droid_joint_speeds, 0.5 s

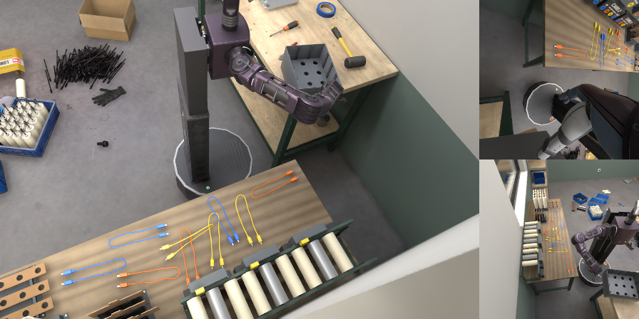R joints 114 62 -134 110 -66 73 -19, 387 -235 984, 10 64 -76, -64 -55 -54, 81, tips 12 -10 103, 20 89 104, 5 90 105, -8 34 56, -18 32 51. Torso joints 724. Base. Camera -267 -1062 2232, 19 45 -87, 96 -26 8

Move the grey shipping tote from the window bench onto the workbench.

[-0.57, 0.09, 0.44, -0.17, 0.78, -0.28, 0.14, 0.00, 0.000, 0.000, 0.000, 0.000, 0.000, 0.000, 0.000, 0.000, 0.000, 0.000, 0.000, 0.000, 0.000, 0.000, 0.000, 0.000, 0.000, 0.000, 0.000]
